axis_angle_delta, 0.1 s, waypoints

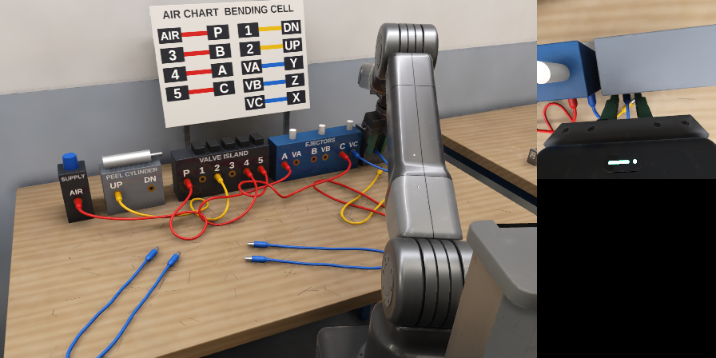R 801 -134 63, 23 8 -97, 32 -95 0, 28. Base. Camera -433 259 642, 88 -6 -48, -6 -100 2

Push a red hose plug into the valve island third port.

position: -0.9 -0.3 2.7; rotation: 0.10 0.58 0.81 0.2
base: 0.0 0.0 0.0
